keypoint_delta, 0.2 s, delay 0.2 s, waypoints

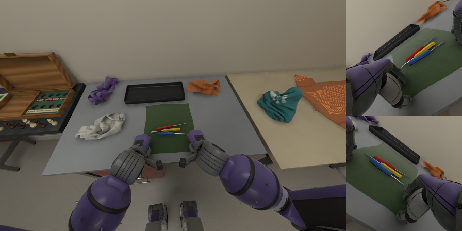R 85 525 197, 0 100 3, -8 -3 100, 31, tips 15 24 125, 21 70 125, 4 70 125, -12 71 122. L -115 525 180, 0 100 4, 8 4 -100, 31, tips 15 -24 124, 21 -70 126, 4 -70 125, -12 -70 122. Base. Head -5 55. Camera 1341, 0 82 58, 100 0 0

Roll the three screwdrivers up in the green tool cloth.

R500502502499500511501500489t500506500i500495500m500495500r500495500 L500502502499500511501500489t500495500i500506500m500505500r500505500 B500500500
